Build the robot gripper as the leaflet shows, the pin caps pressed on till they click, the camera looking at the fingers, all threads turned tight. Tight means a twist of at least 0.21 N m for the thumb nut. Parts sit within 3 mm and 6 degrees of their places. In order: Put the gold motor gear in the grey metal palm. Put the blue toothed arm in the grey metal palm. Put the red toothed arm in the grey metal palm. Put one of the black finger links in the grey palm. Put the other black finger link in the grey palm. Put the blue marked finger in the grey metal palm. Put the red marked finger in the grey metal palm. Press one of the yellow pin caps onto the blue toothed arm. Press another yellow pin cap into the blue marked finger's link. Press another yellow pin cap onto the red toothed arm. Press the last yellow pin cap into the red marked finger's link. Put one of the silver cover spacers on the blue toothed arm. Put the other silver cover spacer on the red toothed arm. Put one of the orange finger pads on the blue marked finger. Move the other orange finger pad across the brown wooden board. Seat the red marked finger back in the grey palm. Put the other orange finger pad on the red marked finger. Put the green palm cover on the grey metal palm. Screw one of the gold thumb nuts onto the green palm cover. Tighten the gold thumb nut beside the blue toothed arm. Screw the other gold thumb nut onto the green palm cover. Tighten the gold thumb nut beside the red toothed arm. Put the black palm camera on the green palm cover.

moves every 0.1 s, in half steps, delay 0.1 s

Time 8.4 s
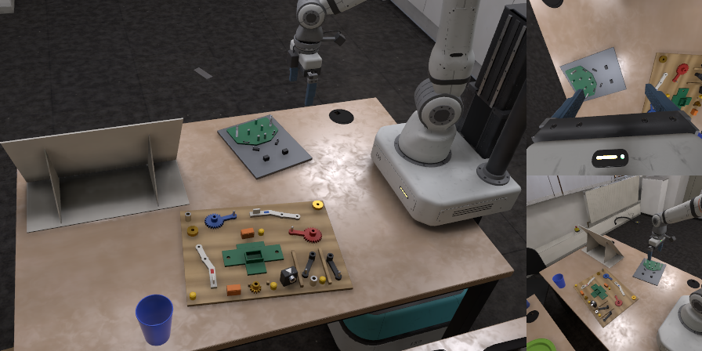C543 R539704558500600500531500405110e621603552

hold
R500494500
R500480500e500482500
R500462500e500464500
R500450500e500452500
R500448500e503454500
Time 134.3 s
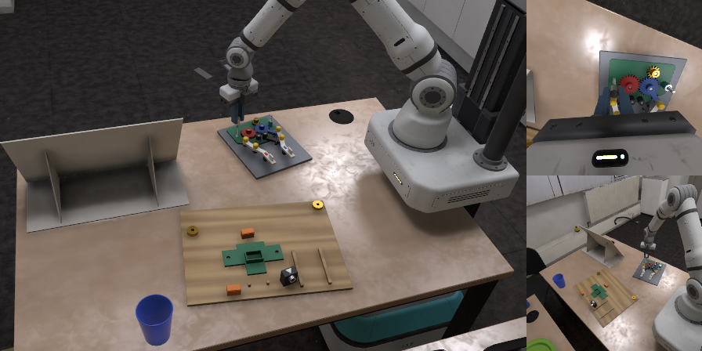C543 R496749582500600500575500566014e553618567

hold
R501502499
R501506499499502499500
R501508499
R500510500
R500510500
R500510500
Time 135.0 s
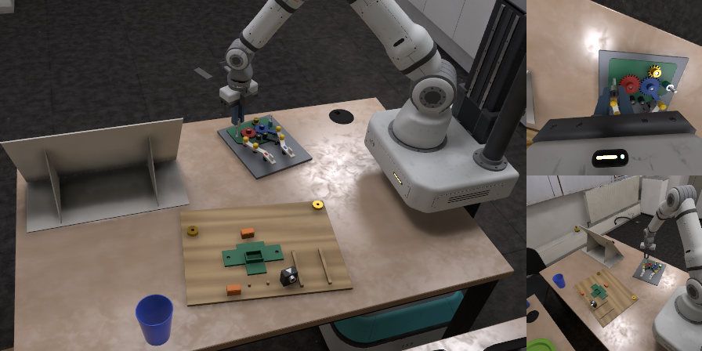C543 R496750581500600500576500565014e552619568

R501514499
R501520499
R501524499
R500524500
R500522500
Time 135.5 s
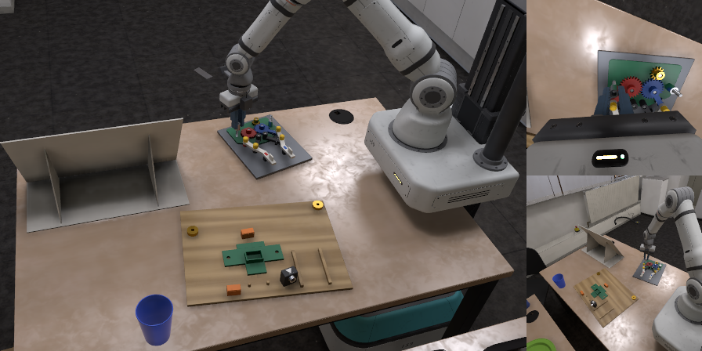C543 R497754581500600500576500566014e550622568

R500522500
R500522500
R500522500
R500516500
R500510500
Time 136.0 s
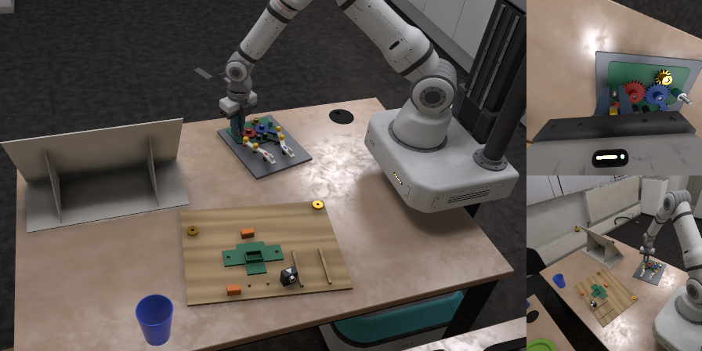C543 R496760581500600500576500566014e547625569

hold
hold
R500502500
R500500500500500500510
R500500500500500500509
hold
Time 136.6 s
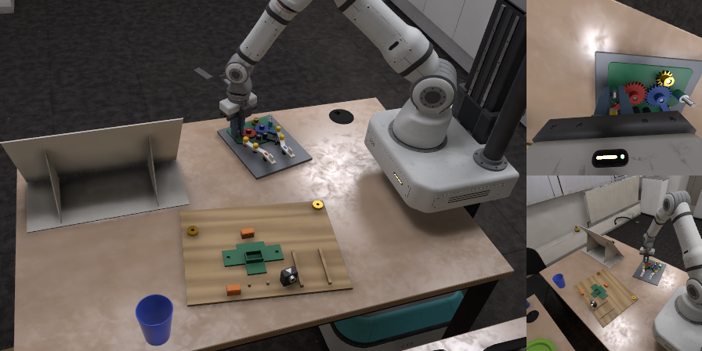C543 R496761581500600500576500566014e547626569

hold
R503496500
R501480499
R500462500
R500446500
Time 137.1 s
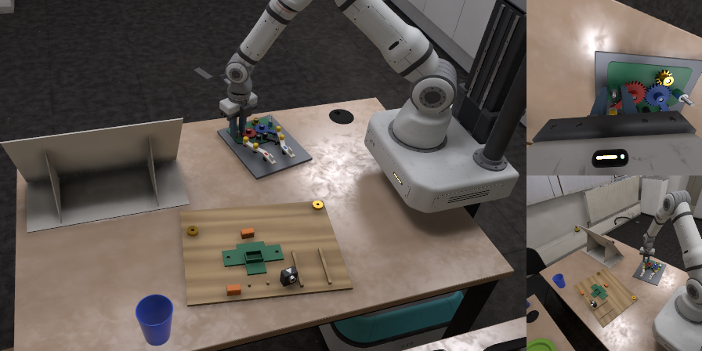C543 R497760581500600499576500566023e548625569

R501444499500498500507
R505458479
R512476454500494500500
R521492419500490500500
R527496395500486500500
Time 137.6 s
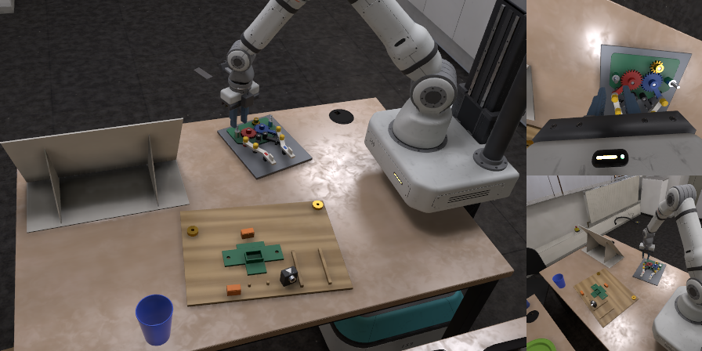C543 R498749577500600500574500567030e553618565

R529498377500480500500
R528500373500476500500
R524500371500474500500
R522500369500474500500
R518500368500472500500
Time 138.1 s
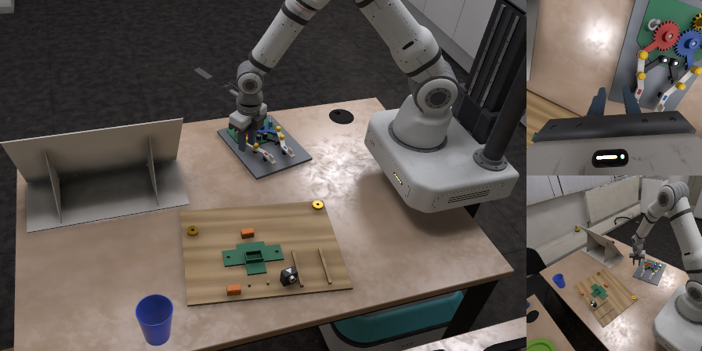C543 R504749548500600500561500579030e556613548

R515500368499472499500
R510500370499472499500
R507500370497472500500
R504500367499472501500
R501498367499472501500
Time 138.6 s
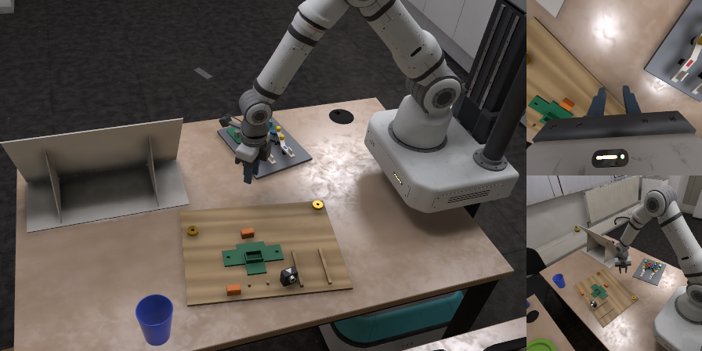C543 R508749515500600501541499591030e558614530

R497500368499472499500
R494500368499472499500
R489500368497472500500
R489500368499472501500
R484500369499474501500
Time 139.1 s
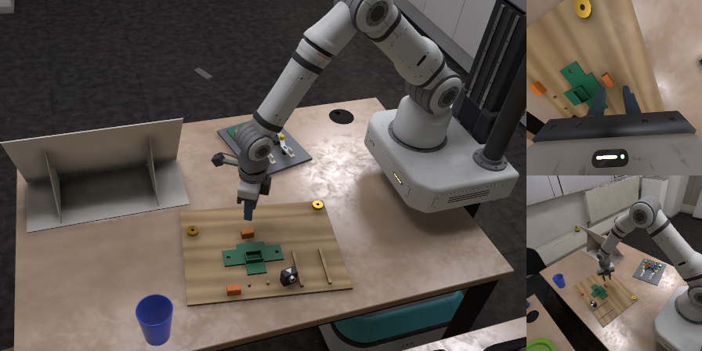C543 R507749481500600500517500599030e559620512

R481500369500474500500
R477502370499474499500
R475506377497474500500
R477522394499478501500
R480538415499482501500
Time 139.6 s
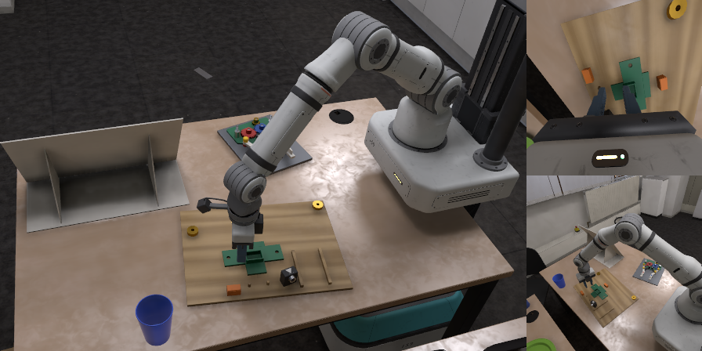C543 R503749449500600500494500600030e558633495

R489548448500488500500
R493542477497492500500
R499524496
R500508500
hold
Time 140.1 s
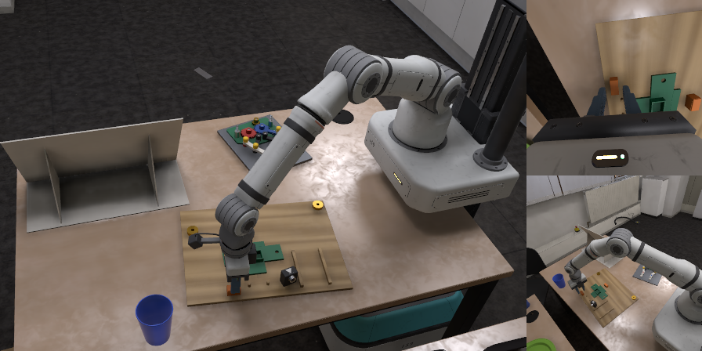C543 R500758436500600500484500599030e555646488

hold
hold
R499510501503500500500
R499522501
R499528501
R499524501
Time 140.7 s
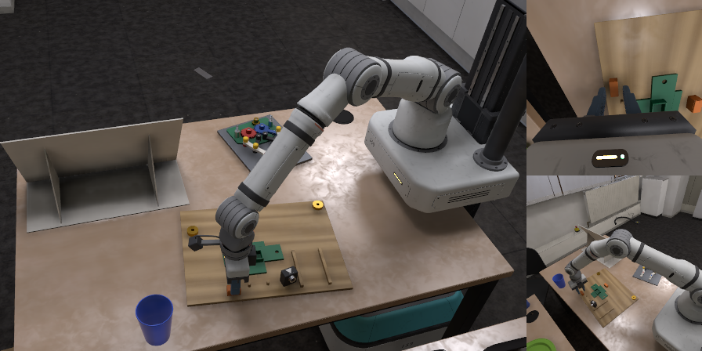C543 R500760437500600501484499599030e555647487

R500516500
R500512500
R500506500
hold
hold
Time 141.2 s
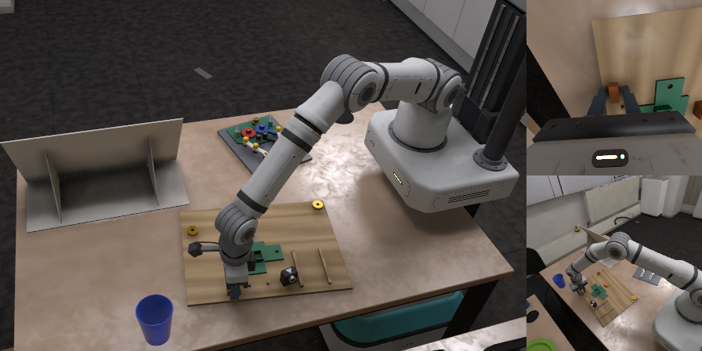C543 R500765437500600501484499599030e554650486

R500498500500500500470
hold
hold
hold
hold
hold
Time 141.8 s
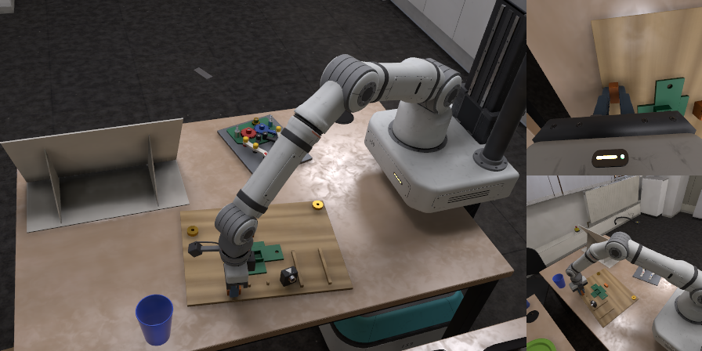C543 R500764437500600501484499599015e554650486

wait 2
R501480501
R503458503
R506434519500506500500
R512428540500514500500
R522442575500522500500
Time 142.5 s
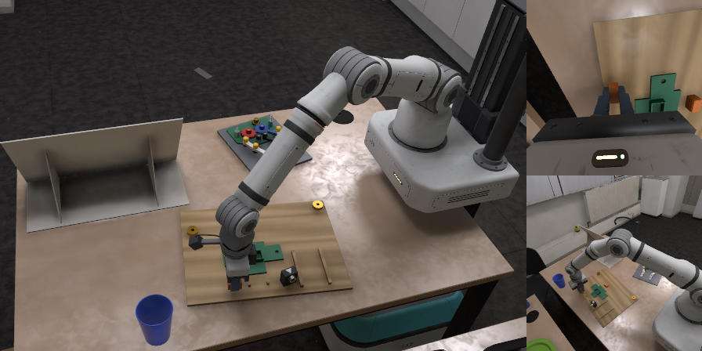C543 R500757438500600501485499599015e556644488

R533466602500528500500
R539486621500534500500
R540494628501536499500
R540498631501536499500
R540500631501538499500
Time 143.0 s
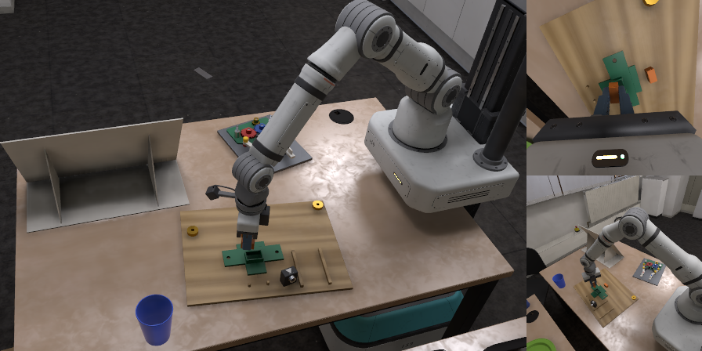C543 R508749463499600500510500599015e560625502

R540500631500538500500
R540500631500538500500
R540500631501536499500
R540498631501536499500
R541498630501536499500
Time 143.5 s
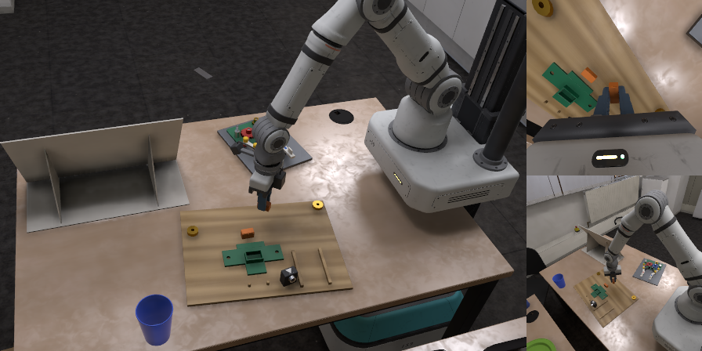C543 R517750496500600499542501591015e563613519

R541498630500538500500
R540500631503538500500
R540500631503538500500
R539500629501536499500
R539500629500536500500
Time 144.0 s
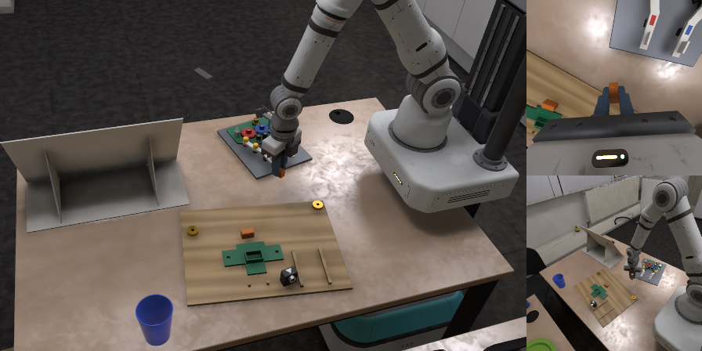C543 R528749529500600500569500573015e565606537

R536502624500532500500
R532506611503526500500
R524512581503518500500
R514518552501510499500
R506514524
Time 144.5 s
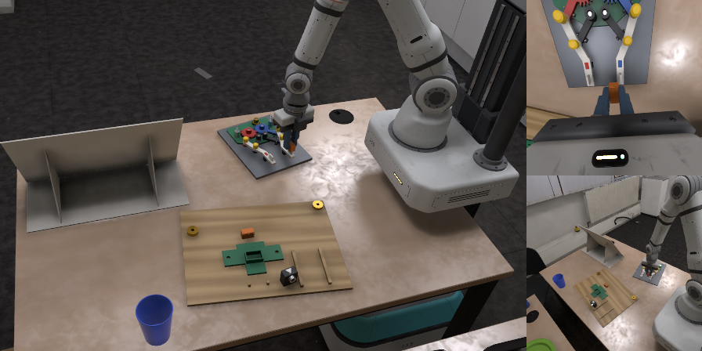C543 R536751557499600500585501553015e567605554

hold
hold
hold
hold
R500504500500502500500
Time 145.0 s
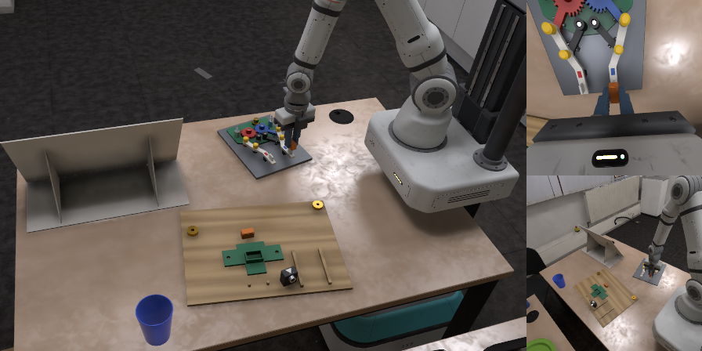C543 R537752560500600500586500552015e566606557

R500506500
R499510501
R499510501
R500510500
R500510500
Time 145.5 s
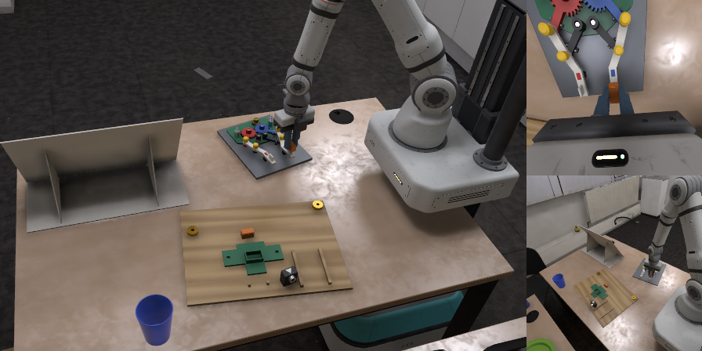C543 R537754560500600500586500551015e564607557

R500510500
R501512501
R503514500
R503514500500498500500
R500512500
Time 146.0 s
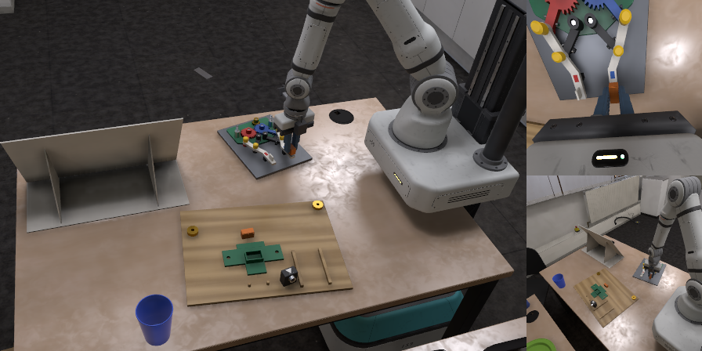C543 R537758560500600500586500551015e561609557

R500506500
R500502500
hold
hold
R500502500500500500510
R500502500500500500508
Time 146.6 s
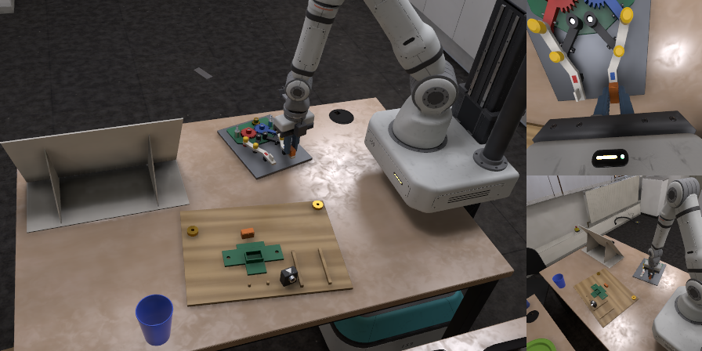C543 R537759560500600500586500552015e560610558

hold
hold
hold
hold
R500490500
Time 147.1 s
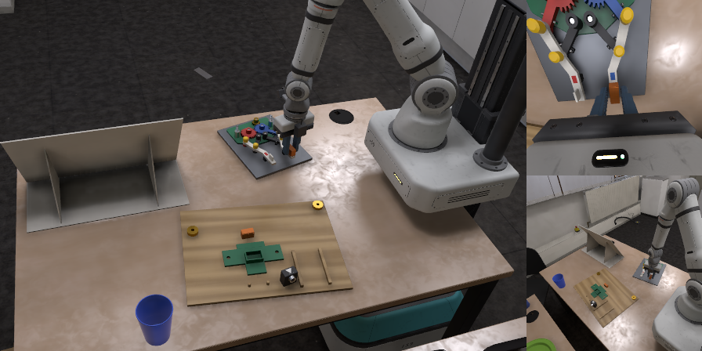C543 R537759560500600500586500552023e560610558

R500472500
R496458487500502500523
R488458465
R474470432500504500500
R461484403500508500500
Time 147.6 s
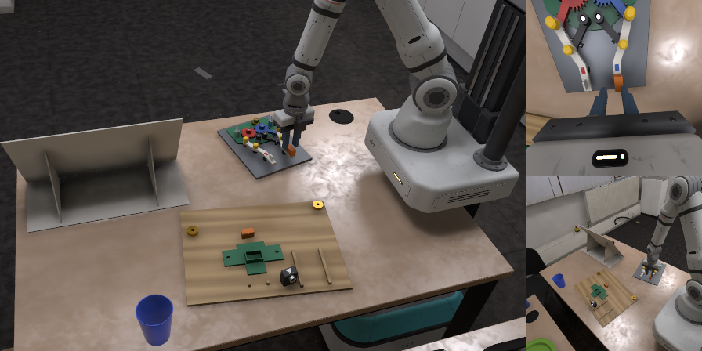C543 R535751556500600500586500551029e566606555

R454494383500510500500
R451500374500512500500
R451500374499512501500
R451500374499512501500
R451500374497512500500
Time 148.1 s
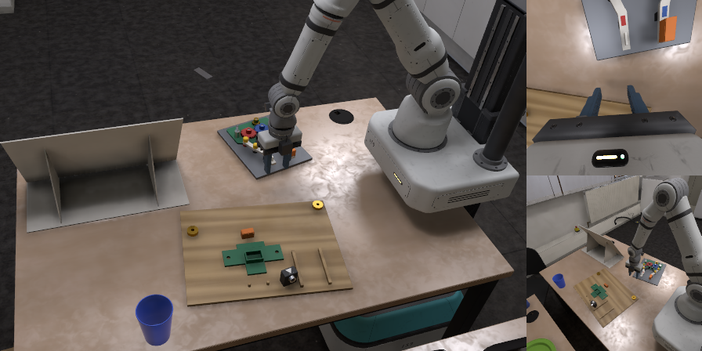C543 R524750526499600501591500542046e564607537

R450502373499512499500
R450502373499512499500
R450502373499510501500
R454510380499510501500
R460524396499510501500
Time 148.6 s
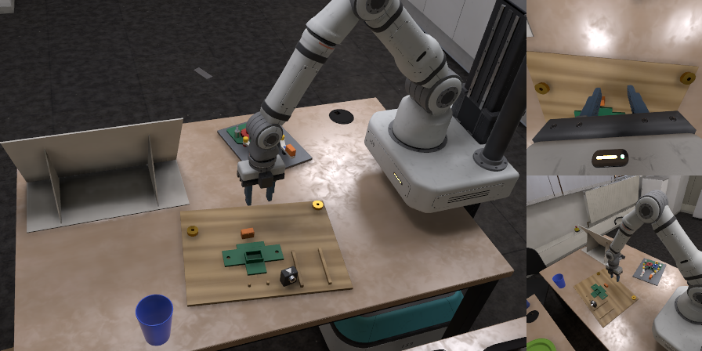C543 R512750494500600501594500533046e560615520

R470536425499510501500
R484542458499508501500
R494534484
hold
hold
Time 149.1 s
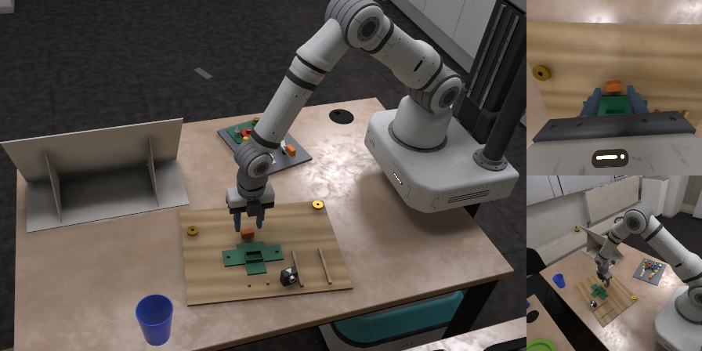C543 R507758481500600501596500527046e555625509

hold
hold
R499512501499500499500
R500522503
R500528503
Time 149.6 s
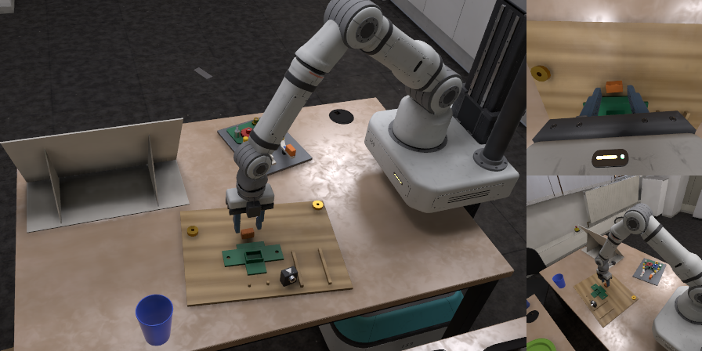C543 R507760481500600500596500527046e555626509

R500524500
R500518500
R500512500
hold
hold
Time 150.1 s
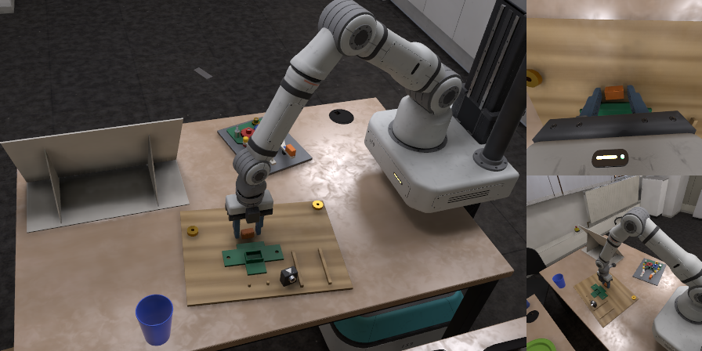C543 R507765481500600500596500527046e552630508

R500500500500500500460
R500500500500500500460
R500500500500500500460
hold
R500500500500500500464
hold
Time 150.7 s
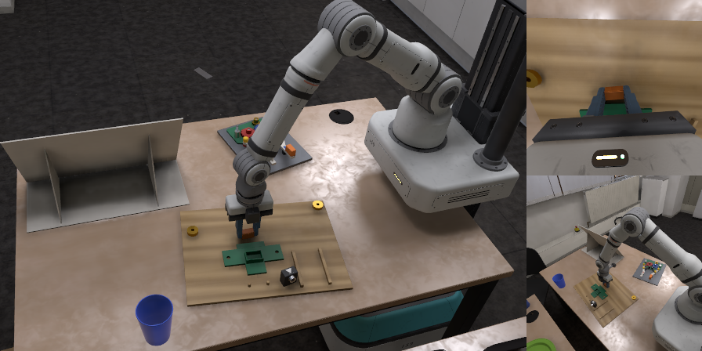C543 R507765481500600500596500527031e552630508

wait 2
R501484501
R504468510500504500500
R508460536500516500500
R516466566500530500500
R521474595500546500500
